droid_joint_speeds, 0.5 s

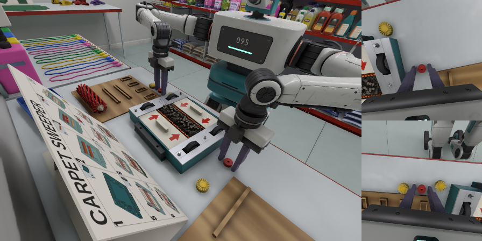R joints 104 70 -101 135 -85 88 -106, 319 -262 14, 0 0 -100, 17 99 0, 40. L joints 100 40 -100 100 -83 86 48, 470 184 15, 0 0 -100, 17 99 0, 40. Torso joints 231. Base. Camera 821 239 428, -62 -45 -65, -64 77 8

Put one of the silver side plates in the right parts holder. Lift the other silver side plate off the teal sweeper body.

[0.24, -0.11, 0.24, -0.11, 0.39, 0.27, 0.03, 0.42, 0.23, -0.03, 0.07, -0.05, 0.21, 0.19, -0.02, 0.42, -0.001, 0.000, 0.000, 0.000]
